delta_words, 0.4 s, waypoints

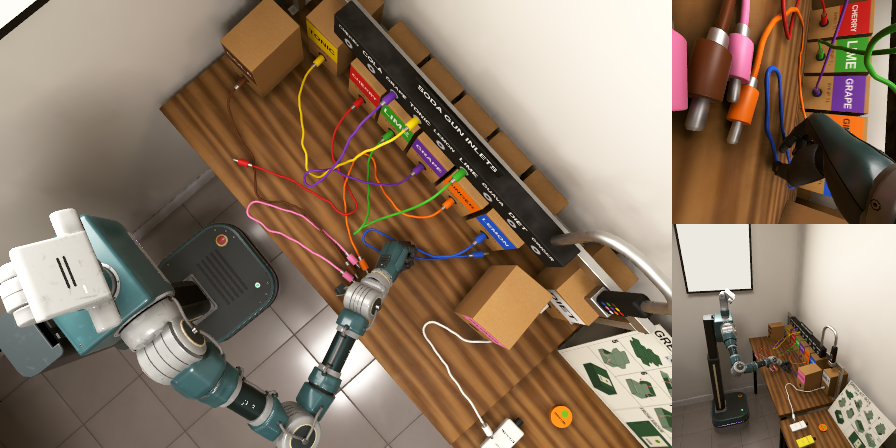R 203 1323 26, 72 70 -1, 2 0 100, 6, tips 15 32 125, 16 62 125, 6 44 75, -10 40 66, -21 39 60. Base. Camera 1338, 1 100 9, 100 -1 0

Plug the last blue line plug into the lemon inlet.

R down 5 tipaway 0 open 1t500500500i500501500m500500499r500500500l500500500 B500500500
